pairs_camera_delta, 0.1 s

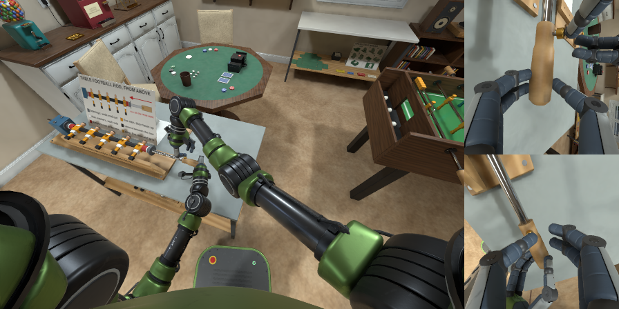R -214 -10 782, 4 52 85, 55 -72 42, 16, tips 0 -14 144, 12 18 146, -12 18 146. L -157 51 786, -24 -28 93, 22 -95 -23, 26, tips 0 21 145, 12 -21 146, -12 -22 146. Base. Camera 1543, 0 -57 -82

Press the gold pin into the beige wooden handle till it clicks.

R: position x=+0 y=+10 z=+11 rotation rx=+0.2 ry=+0.4 rz=-0.1 grip=+20 thumb thumb_x=+0 thumb_y=-20 thumb_z=+6 index index_x=+0 index_y=+1 index_z=+0 middle middle_x=+0 middle_y=+0 middle_z=+0 | L: position x=+0 y=+0 z=+1 rotation rx=-0.1 ry=+0.1 rz=+0.0 grip=-15 thumb thumb_x=+0 thumb_y=-15 thumb_z=-5 index index_x=+0 index_y=+10 index_z=-3 middle middle_x=+0 middle_y=+12 middle_z=-4 | base forward=+0 left=+0 turn_left=+0.0
